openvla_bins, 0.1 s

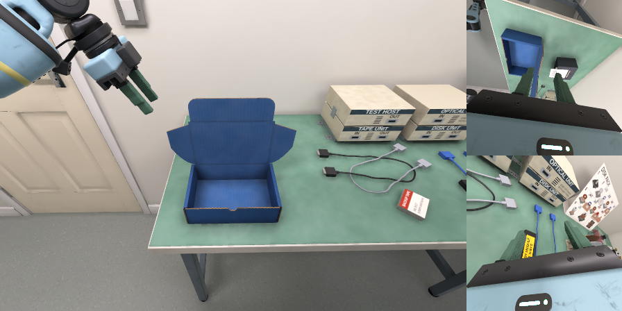R 679 34 513, 37 -26 89, 61 -65 -45, 78. L -189 -120 459, 40 62 68, -5 -73 69, 41. Base. Head -1 42. Camera 489, 0 -74 -67

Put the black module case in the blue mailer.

130 136 124 122 115 157 180 127 128 128 123 129 129 95 128 128 128 128 128
